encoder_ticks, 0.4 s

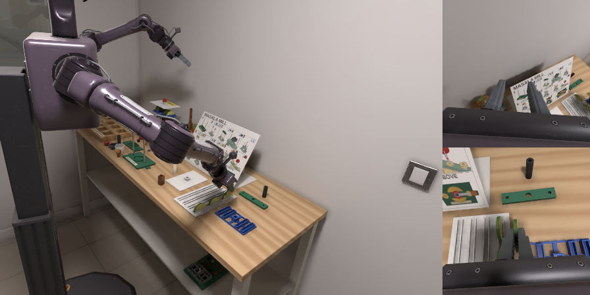R joints 61 47 -94 86 -23 -25 94, 616 -197 94, 59 16 -79, 26 -97 0, 6. L joints 109 76 -83 98 -63 3 98, 619 365 526, 75 -23 -62, -30 -96 0, 37. Torso joints 930. Base. Camera 49 -1041 721, 47 79 -40, 88 -47 10
2744,2588,983,3022,1788,1761,3122,6,3288,2917,1104,3161,1334,2078,3161,37,930,0,0,2048

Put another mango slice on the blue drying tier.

2726,2693,967,2993,1841,1880,3057,7,3288,2916,1104,3159,1334,2078,3160,37,930,0,0,2048
